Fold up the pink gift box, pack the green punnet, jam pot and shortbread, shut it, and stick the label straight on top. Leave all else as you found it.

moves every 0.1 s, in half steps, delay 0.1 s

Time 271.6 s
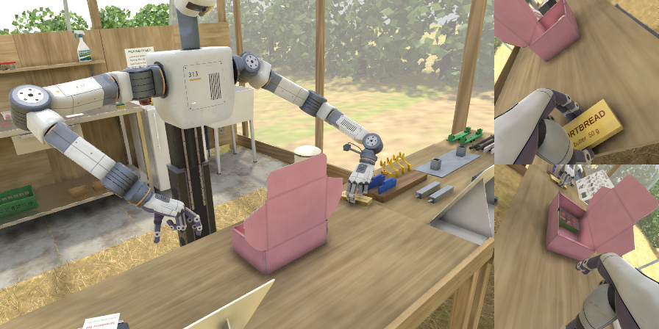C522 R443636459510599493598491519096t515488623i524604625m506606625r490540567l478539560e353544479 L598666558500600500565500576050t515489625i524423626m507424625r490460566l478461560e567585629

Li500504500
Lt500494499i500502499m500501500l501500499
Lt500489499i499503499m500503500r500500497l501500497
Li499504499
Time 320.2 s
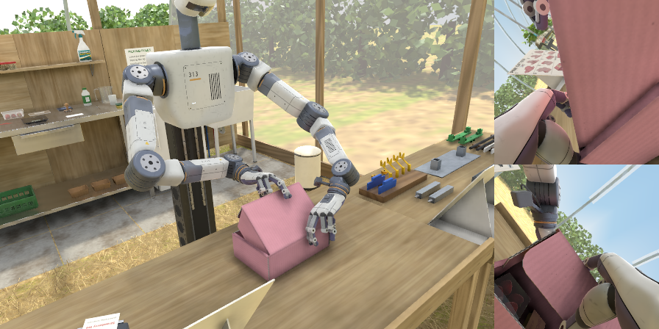C522 R514633493530572437565437459096t516485621i524606624m507607625r490541566l479539560e420595482 L549655472499592461578525557068t515495624i524412626m506412625r490460566l479461560e558587577

R490502510532494515500e484482482
R488500512534494511500e476484483
R488496512536492509500t499501501r500499500e474482483 Li500500499
R486488512536492509500t499502501e473478481
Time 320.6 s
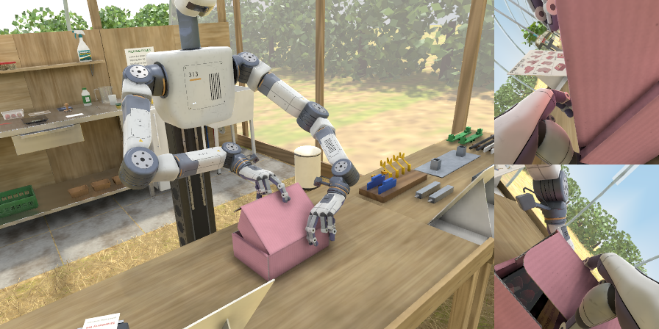C522 R512634496523587456573455449096t516482620i524607624m507607625r490541566l479539560e417591478 L549655472499592461578525557068t515495624i524412626m506412625r490460566l479461560e558587577

R486478516536490509500i500497501e475474479
R490472516534490511500i501496502e483468478
R494474512532490515500i501495502e491464478 Li500500501
R500476506530488517500
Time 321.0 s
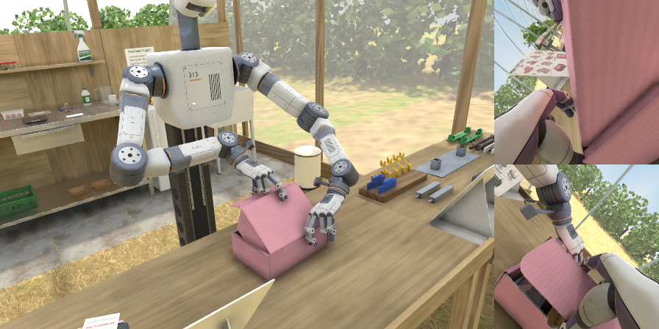C522 R509630499519596480579473444096t515483620i523609623m507607625r490540566l479539560e412586474 L548655472499592462579525557068t515495624i524412625m506412625r490460566l479461560e558588577

R504480504531488519500t500503502
R504486502522492513500
R502494500510496506500t500503502
hold
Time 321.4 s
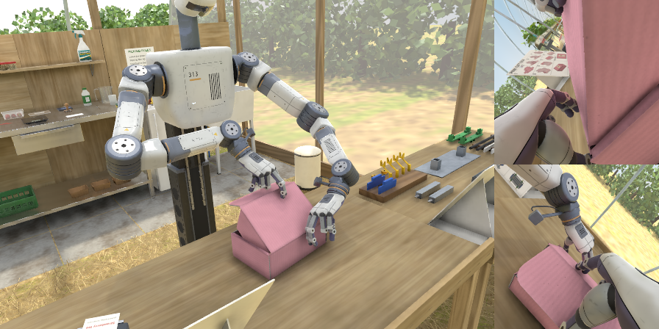C522 R509626501508600501584493447096t515486622i524604625m507607625r490540566l479539560e413580470 L548655472499592461579525557068t515495624i524412626m506412625r490460566l479461560e558587577

Ri500501500
hold
Rt499493497
Rt499489495
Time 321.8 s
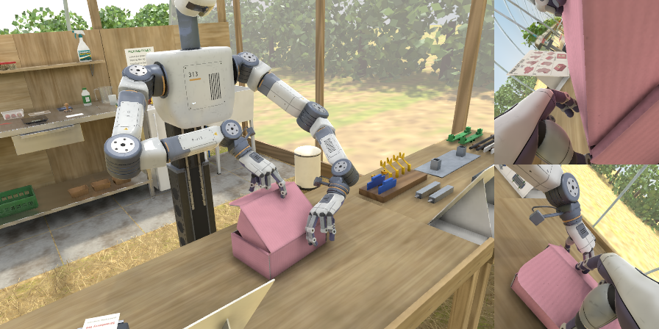C522 R509626501508600501585494447096t515488623i524604625m507607625r490540566l479539560e412579470 L548655472499592461579525557068t515495624i524412626m506412625r490460566l479461560e558587577

hold
hold
hold
Rt500499500
hold
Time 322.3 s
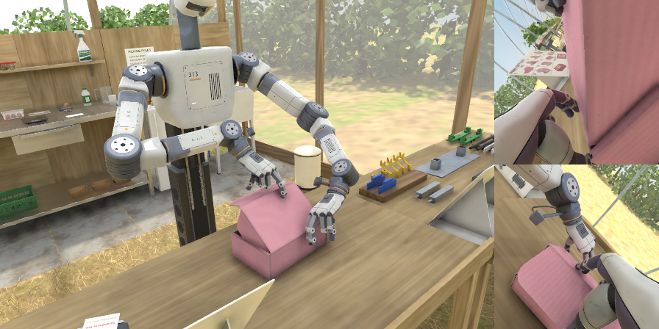C522 R509626501508600501585494447096t514477618i524604625m507607625r490540566l479539560e412579470 L548655472499592461579525557068t515495624i524412626m506412625r490460566l479461560e558587577

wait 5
R500500502
hold
hold
R502496496508494506500t501514506i500499500m500496500 L498500508500496500500
R504492490516488512500t501516506m500494500 L498500516500492500500
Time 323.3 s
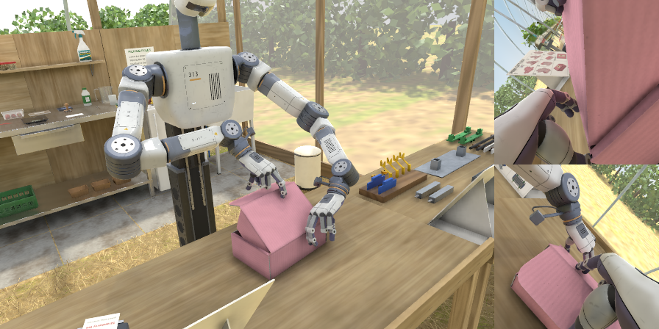C522 R509626501508600501585494447096t514477618i524604625m507607625r490540566l479539560e412579470 L548655472499592461579525557068t515495624i524412626m506412625r490460566l479461560e558587577

R506490486520486515500 L499502522500490500500
R506490486520486513500t500509502m500495500 L499500522500490500500
R504494490514490508500t500505501i500501500m500499500 L498500514
R504498494t500508501i500499500m500498500r500501498l500500498
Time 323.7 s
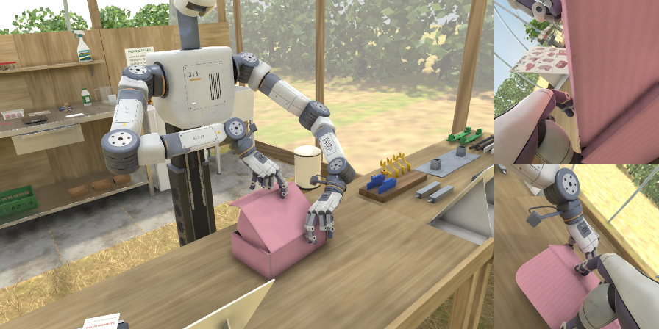C522 R510624500498599514589508455093t515493624i523601626m507601625r490540566l479539560e413575468 L548655476501592461575525561068t515495624i524412626m506412625r490460566l479461560e561588583

R504500498t500508501i500498500m500497500r500500497l500500497 L498500500
R506500498t500508501i500497501m500496500r500500497
Rt500497499i500502499m500499500r500500502l500500502
R502500500t500493499i500499499m500501500r500500502l500500502
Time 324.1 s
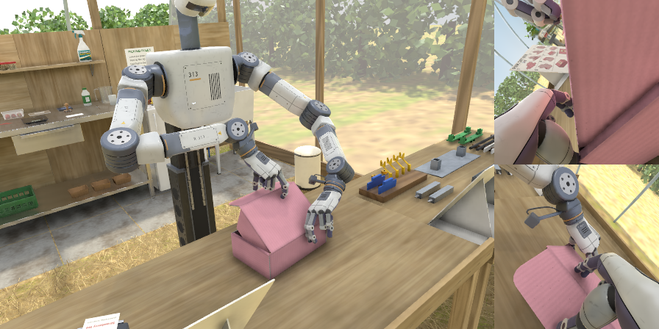C522 R511624499497599516590510457081t515502626i523599626m507597625r490540563l479539557e413574468 L548655477502592462574524562068t515495624i524412626m506412625r490460566l479461560e562587584

Ri500498499r500500502
Ri500498499
Ri501501498 Li500500499
Ri501504497
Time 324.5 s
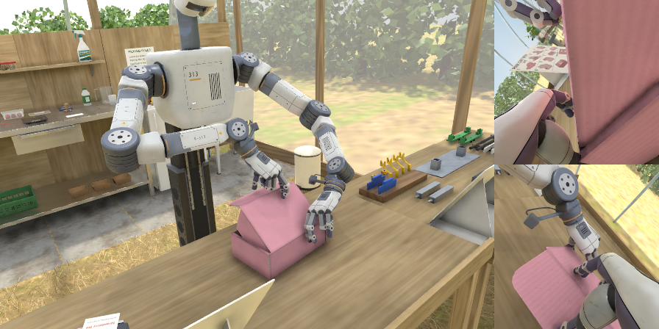C522 R511624499497599516590510457086t515495625i523595627m507598625r490540566l478539559e413574468 L548655477502592462574525562068t515495624i524412626m506412625r490460566l479461560e562587584

Ri501504496
R498504500494500496500i500503499 L500500502
R496510502486498488500 L498500504500498500500
R496516502480498483500i500499501e482516506 Li500499501
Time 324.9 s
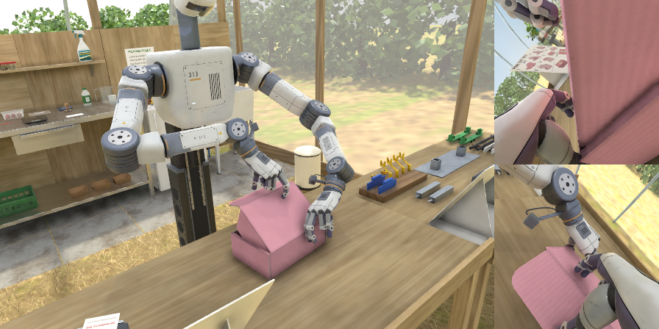C522 R511624498498599515590508457088t515495625i524599624m507598625r490540566l478539559e413574468 L548655477502592462574525562068t515495624i524412625m506412625r490460566l479461560e562587584

R498516502475498479500e480520509
R502520498475498479500t500501500
R508526494475496479500
R510524492482496485500 Li500501500
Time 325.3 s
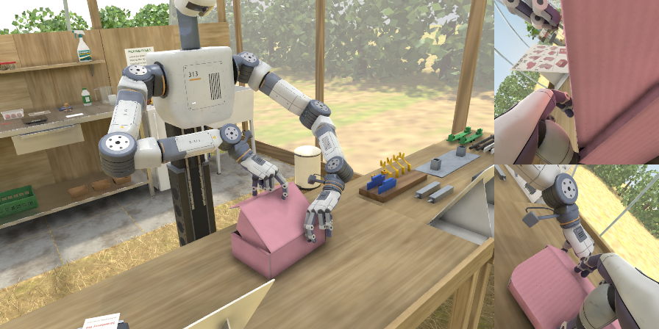C522 R511627498511599500590490458088t515495625i524598625m507598625r490540566l478539559e409578469 L548655477502592462574525563068t515495624i523411626m506412625r490460566l479461560e562587585

hold
hold
Rt500502500
Li501501500
R500504500498500498500t500507500i500494500m500495500
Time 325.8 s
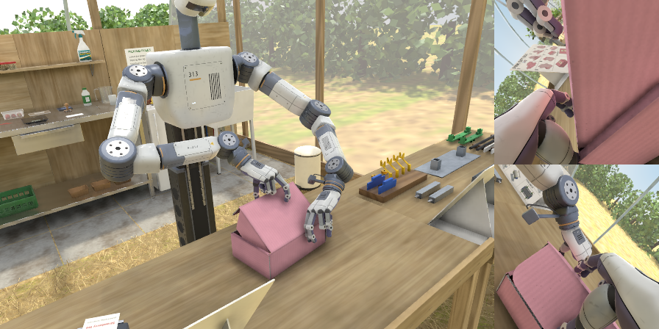C522 R513630497518598492590480461088t515494624i524598625m507598625r490540566l478539559e408581471 L548655477502592462574525563068t515495624i523412626m506412625r490460566l479461560e562587585

R502506496490496490500
R504510492484494482500m500495500
R510514486486490484500t499506501i500499500m499500500
R515518480496490492500t499509502i499498501m500499500r500501498l501500498
